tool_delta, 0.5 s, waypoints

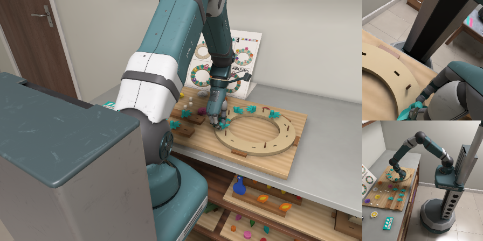R 126 535 768, 26 96 12, -60 26 -75, 3, tips 15 34 124, 16 59 125, 7 44 66. Base. Camera 595, -2 56 83, 100 3 0

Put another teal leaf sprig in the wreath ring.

R501500501500500500497t501508498i501493498m500500500 B500500500
